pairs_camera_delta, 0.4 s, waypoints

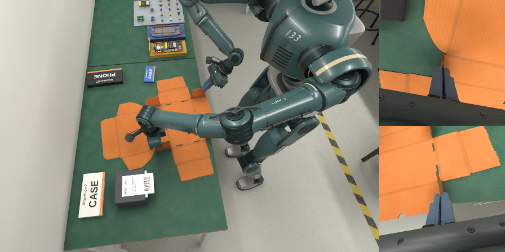R 67 -174 1140, -61 54 58, -25 -83 51, 2. L -131 74 988, 3 50 86, -24 -83 50, 2. Base. Camera 952, 0 -51 -86

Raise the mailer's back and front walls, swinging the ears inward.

R: position x=-27 y=-1 z=-16 rotation rx=+5.4 ry=+17.5 rz=-10.2 grip=-2 | L: position x=+30 y=-13 z=-8 rotation rx=-6.3 ry=-19.6 rz=+11.7 grip=-2 | base forward=+0 left=+0 turn_left=+0.0
